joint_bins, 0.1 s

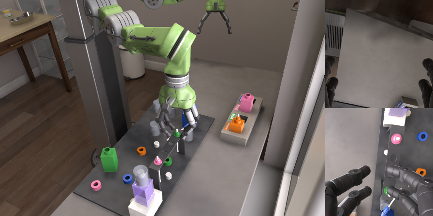R joints 38 6 65 34 130 128 -84, 473 -520 941, 0 -8 -100, -100 1 0, 24, tips 18 -20 147, 18 20 147, -18 20 147, -18 -20 147. L joints 13 -34 79 68 128 151 -61, 428 233 945, 3 -17 -99, 98 17 0, 126, tips 18 74 147, 18 -74 147, -18 -74 147, -18 74 147. Torso joints 748. Base. Camera 662 -1070 1453, -31 74 -59, 94 34 -6

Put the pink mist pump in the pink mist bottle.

139 144 115 118 136 131 125 48 128 128 128 128 128 128 128 128 128 128 128 128 128 128 128 128 128 128 128 255 128 128 128 128 128 128 128 128 128 128 128 128 128 128 128 128
